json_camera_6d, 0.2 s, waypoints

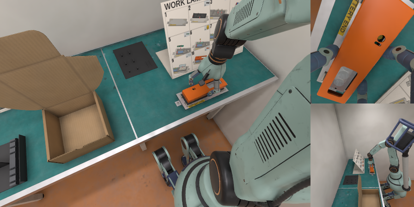R 204 -79 599, 0 46 89, -42 -80 42, 70, tips 0 -47 147, 35 20 146, -35 20 146. Base. Head -25 63. Camera 547, 0 -45 -89
{"arm": {"position": [0.204, -0.079, 0.599], "rotation": [-0.908, 0.371, -0.196, -0.419, -0.805, 0.421], "gripper": 0.070, "thumb": [0.000, -0.047, 0.147], "index": [0.035, 0.020, 0.146], "middle": [-0.035, 0.020, 0.146]}, "base": [0.000, 0.000, 0.000], "head": [-0.432, 1.100]}

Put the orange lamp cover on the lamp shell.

{"arm": {"position": [0.204, -0.074, 0.607], "rotation": [-0.908, 0.367, -0.203, -0.419, -0.806, 0.417], "gripper": 0.054, "thumb": [0.000, -0.038, 0.145], "index": [0.034, 0.015, 0.146], "middle": [-0.033, 0.014, 0.145]}, "base": [0.000, 0.000, 0.000], "head": [-0.431, 1.099]}
